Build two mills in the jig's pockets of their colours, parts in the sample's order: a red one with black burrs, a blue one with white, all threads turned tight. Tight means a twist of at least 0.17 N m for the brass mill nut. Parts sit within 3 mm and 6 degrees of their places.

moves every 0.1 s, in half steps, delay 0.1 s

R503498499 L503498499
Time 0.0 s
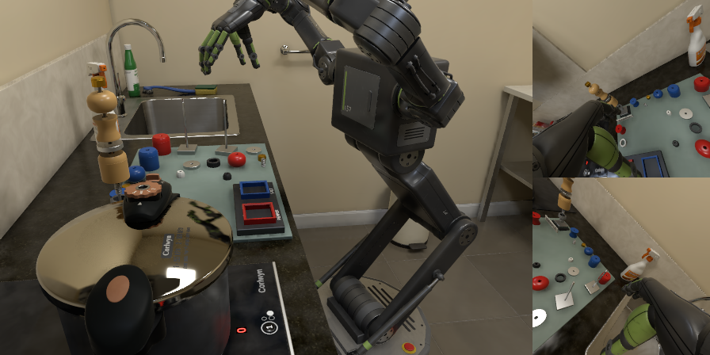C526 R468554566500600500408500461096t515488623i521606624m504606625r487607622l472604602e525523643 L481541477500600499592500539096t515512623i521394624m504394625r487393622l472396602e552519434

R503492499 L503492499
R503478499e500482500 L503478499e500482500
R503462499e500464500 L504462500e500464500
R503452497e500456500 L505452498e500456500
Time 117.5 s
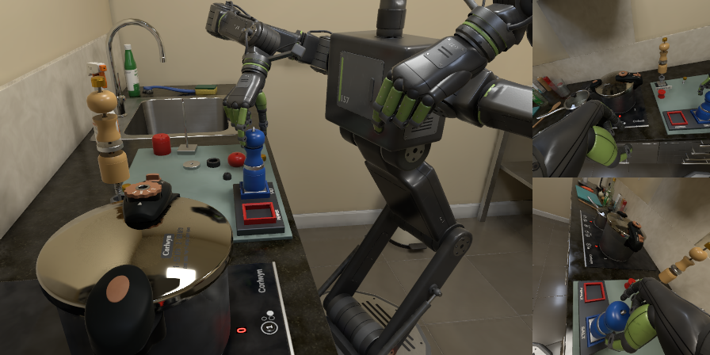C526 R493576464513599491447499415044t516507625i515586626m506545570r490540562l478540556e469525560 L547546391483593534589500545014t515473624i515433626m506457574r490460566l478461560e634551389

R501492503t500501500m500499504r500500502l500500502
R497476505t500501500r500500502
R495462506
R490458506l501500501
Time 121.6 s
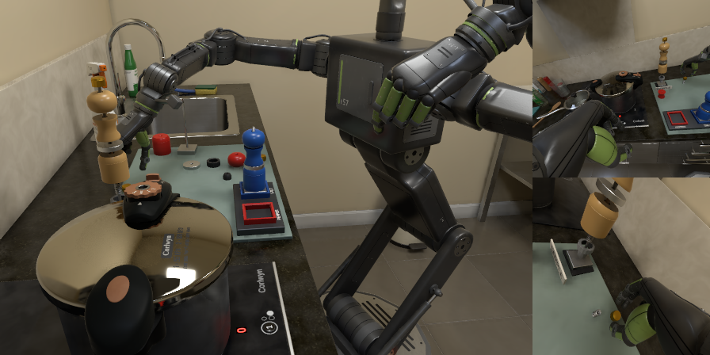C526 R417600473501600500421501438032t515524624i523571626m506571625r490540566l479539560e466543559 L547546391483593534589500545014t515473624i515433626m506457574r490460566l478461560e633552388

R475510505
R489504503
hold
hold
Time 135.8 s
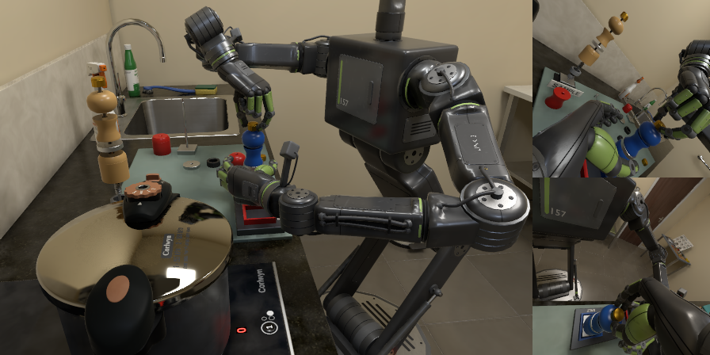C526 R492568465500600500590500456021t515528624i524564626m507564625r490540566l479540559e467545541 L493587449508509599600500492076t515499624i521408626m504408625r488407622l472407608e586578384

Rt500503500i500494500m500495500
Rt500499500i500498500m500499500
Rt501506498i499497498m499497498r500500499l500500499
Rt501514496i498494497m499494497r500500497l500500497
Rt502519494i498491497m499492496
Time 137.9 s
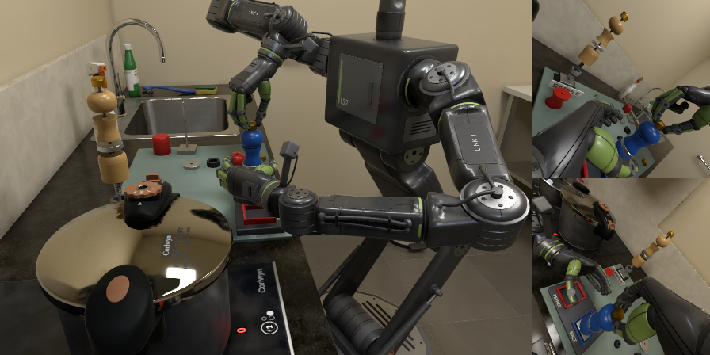C526 R492568465500600500408500460016t514531624i524561625m506562625r490542556l478542551e475516540 L493587448508509599600500492076t515499624i521408626m504408625r488407622l472407608e586578384

R500496504499600502500e566428426
R499494506498600504500e575428433
R499494506498600504500e570448435
R499494502496598503500t504516495m500491496r500501499
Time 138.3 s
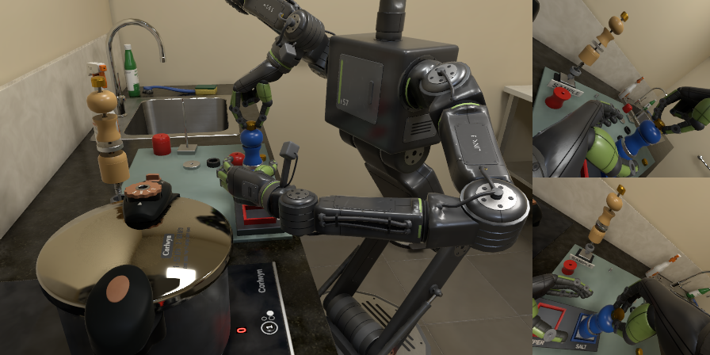C526 R492569465500600501406500535016t513531623i524561625m506562626r490542556l478542551e490502524 L493587449508509599600500492076t515499624i521408626m504408625r488407622l472407608e586578384

R500494500496596503500e505536444
R501494503499562502500e485548463
R500496504499524502500
hold
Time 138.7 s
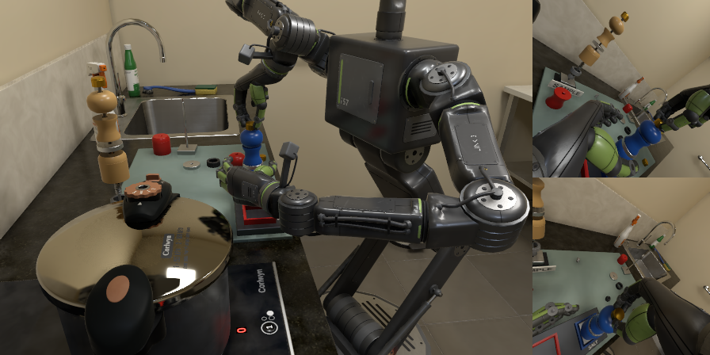C526 R492569465500600500433500574016t514531623i524561625m507562626r490543556l478542551e490508517 L492587448508509599600500492076t515499624i521408626m504408625r488407622l472407608e586578384

hold
R503494504
hold
hold
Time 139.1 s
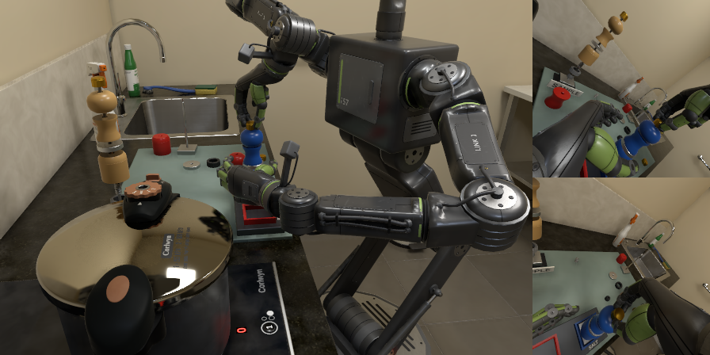C526 R492568465500600500433500574016t514531624i524561625m507562626r490543556l478542551e490508517 L493587449508509599600500492076t515499624i521408626m504408625r488407622l472407608e586578384

hold
hold
R503494504500486500500t502510497i499494498m499494497 L503498524t500493500i500504499m500505500r500504500l500505501e497514505
R501494503500468500500t501502500i500499500m500498500 L502500544i500504499e494526511
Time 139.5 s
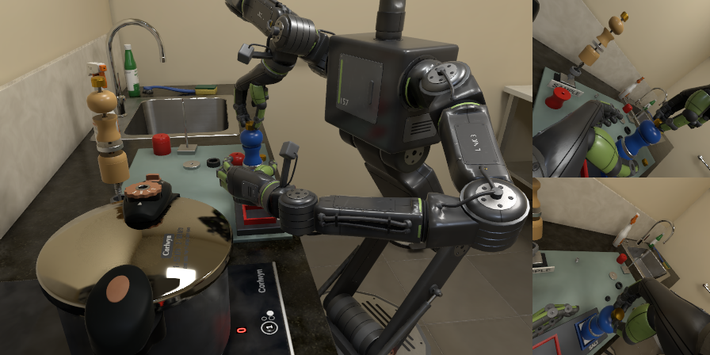C526 R492569465500600500430500571016t514530624i524561626m506562626r490543556l478542551e489508517 L493587450508509599600500492073t515497624i521409625m504409625r488408622l472409609e586579384

R500494504500442500500t500499500i500502500m500502500e513458532 L503500556t500493500i500505500m500505500r500504500l500505501e493530514
R499496506503416499500t499497500i500503500m501504500e514446550 L503500556t500494500i500507500m500505500r500505500l500501499e492530516
R502498505503404499500t499495500i500507500m500508500r500500501l500500501 L503498547t500495500m500505500l499499499e494524512
R501502503502402496500t500495500m500506500r500499504l500500503 L501498532t500495500i500506500m500505500r500505500l499497498e494516508
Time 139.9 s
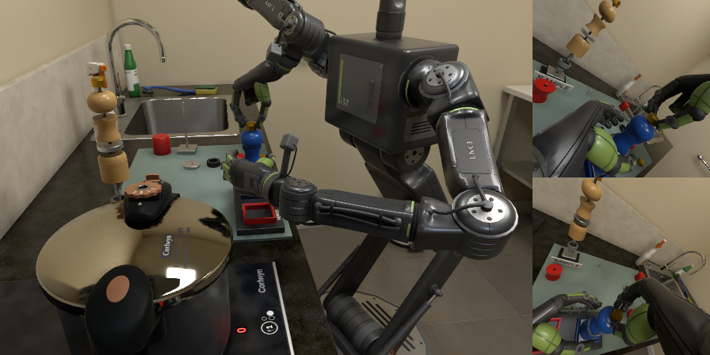C526 R492568465500600500405500530023t515526624i524564626m507565626r490543556l478542551e491501524 L493587460508509599600500492059t515490624i521416625m504415625r488414622l474418611e585584387

R499502502502402496500t500496500r500497505l500499503e449526575 Lt500496500i500506500m500505500r500505500l499496498
R501502503502402496500r500498506l501498505 L500500504t500496500m500505500r500505500l499496498
R504500502501402498500t501500500r500500504l500499503 Lt500496500i500505500m500505500r500505500l499492498
R505500503501402498500t500502500r500500504 Lt500496500i500504500m500505500r500505500
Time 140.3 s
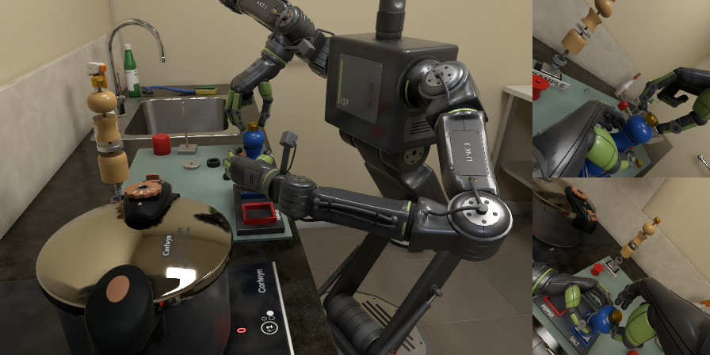C526 R492568465500600500414500448033t515522624i524569626m507570626r490540563l478540556e479508545 L493588463508509599600500492046t515484624i521423625m504422625r488421622l473416611e584586388

R505500503501402498500r500500502l500500502 Lt500496500i500504500m500505500r500505500
R503500504501402498500t500502500r500500502e469556572 L501498503i500504500m500505500r500505500
R501500503502406496500r500500502 Lt500497500i500504500m500505500r500505500
R502500501502410496500l501500501 Lt500497500i500504500m500505500r500505500
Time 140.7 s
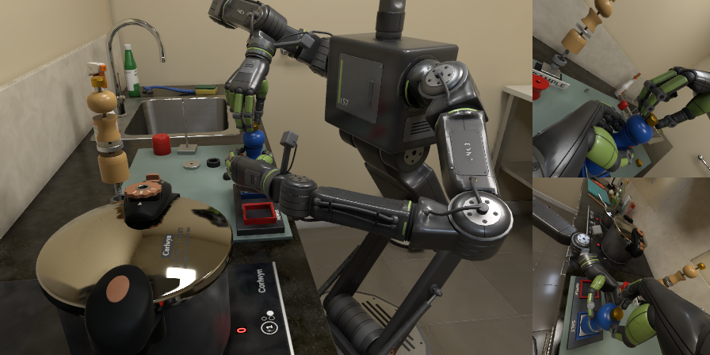C526 R492568465500600500471500404030t515524624i524569626m507570626r490540565l478540558e472520560 L493588463508509599600500492036t515480624i521429625m504429625r488426622l472410609e584586388

R502500501501410498500e476574508 Lt500497500i500504500m500505500r499500500
R504498502501410498500e474590484 Lt500497500i500504500m500505500r500499500
R504498502501408498500l500499501 Lt500497500i500499500m500505500
R504500502501404498500 Lt500495499i500503499m500501499r500502499
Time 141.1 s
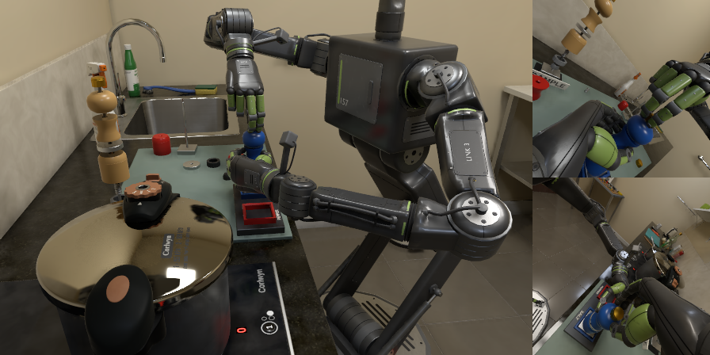C526 R492568465500600500537500407030t515524624i524569626m507570626r490540566l479539559e467536558 L493588463508509599600500492031t515478624i521431625m504433626r488427622l472410609e584586388

R504498502500400500500 Lt501482496i500509498m500504498r500503499
R502498501500400500500 Lt502478494i500512497m500505497r500503499l500501500
R502498501500426500500 Lm500506498
R504498502500468500500 Lt502480494i499513497m500508498r500503500
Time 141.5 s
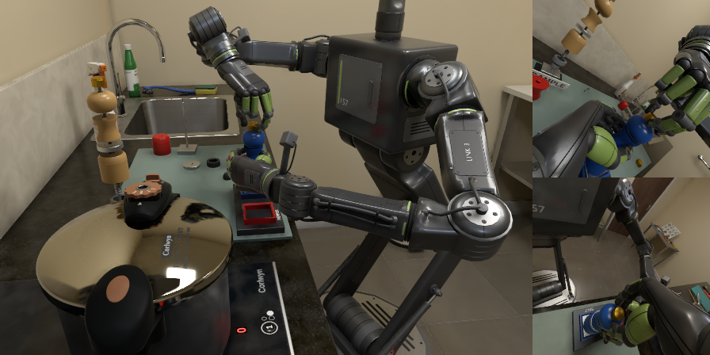C526 R492568465500600500585499448030t515524624i524569626m507570626r490540566l479539560e467543546 L493588463508509599600500492027t515474624i521432625m504433625r488428621l472411609e584586388

Lt502480494i499514497l500502500
Lt502479494i500514496m500509497
Lt502476492i500515495r500504499l500502501
Lt503472491i500517495m501510497l500502500
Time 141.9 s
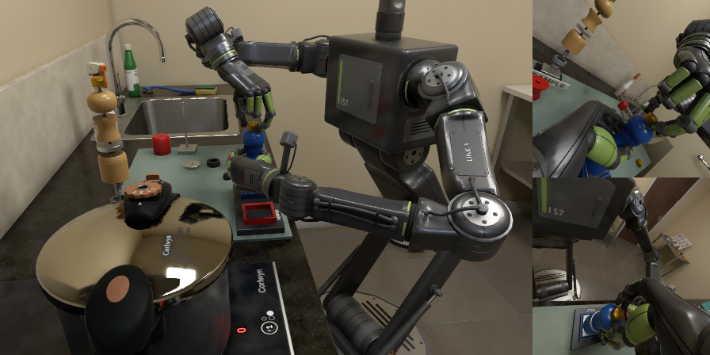C526 R492568465500600500589500454030t515524624i524569626m507570626r490540566l479539560e467543543 L493588463508509599600500492026t515474624i520433625m504433625r487429621l472413609e584586388

Rt500504500i499493499m500494499 Lt503471490m501510496l500501500
Lt503470490i500517495m500512496
R501498503i500494500m500494500 Lt503471489i500518494l500501500
Rt500503500i500496500m500495500
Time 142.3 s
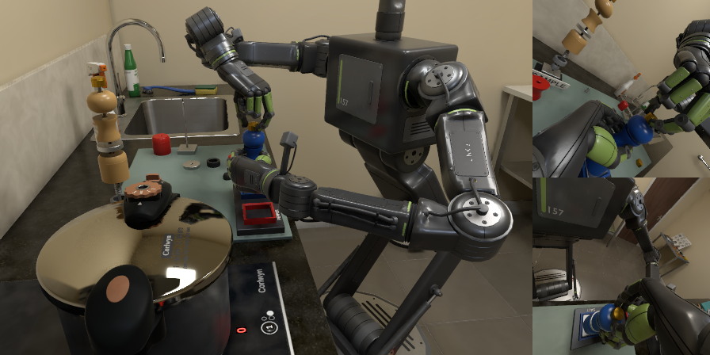C526 R492568465500600500589500454021t515528624i523564625m507564625r490540566l479539560e467543543 L493588462508509599600500492025t515474624i520433625m504433626r487429621l472414609e584586388

Rt500503500i500501500m500495500
Rt500501500m500495500
Ri500497500m500499500
Rt501508498i499493499m499497498r500500498l500500499
Rt501514496i499491498m499495497r500500497l501500497 L503498504500500500500
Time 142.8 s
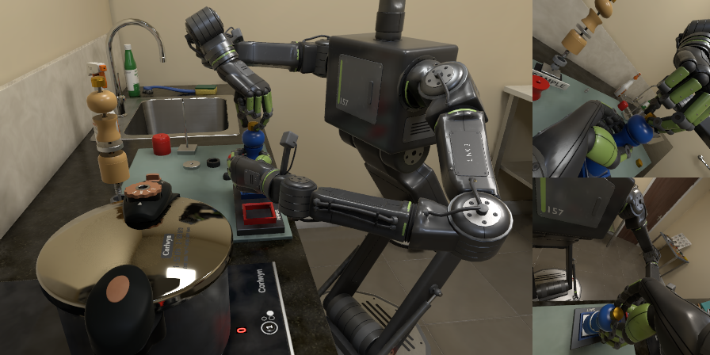C526 R492568465500600500589500454019t515528624i524564626m507560626r490540566l479539560e467543543 L493588463508509599600500492025t515473624i520433625m504433626r487429621l472416610e584586388

hold
R501498503500502500500i499492498m500494498r500500497l501501497
R501496503500514500500m500495498r500500497
R502498505499534502500r500500497l500500498e497488528
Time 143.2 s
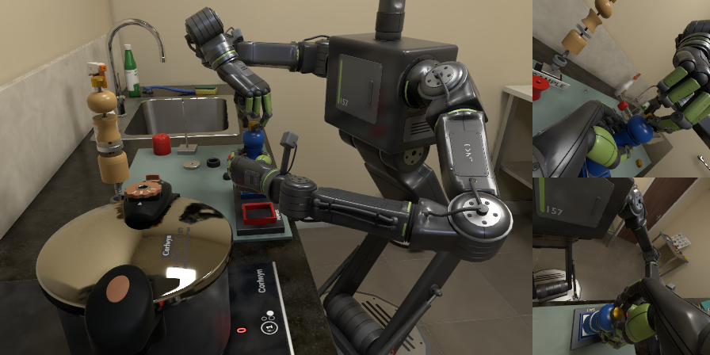C526 R492568465500600500587500450015t515530624i524562626m506559625r490540562l479540556e467543544 L493588462508509599600500492025t515473624i520433625m504433626r487429621l472416610e584586388

R502498505499562502500i498492497r500500497l500500498
R500498504499586502500t502513496i498492497l500500498
R500498504499596502500t503515496i498491497m500494498r500501497l500501498e503460563
R500498504498598504500t503517495i499490497m500493497l500501498
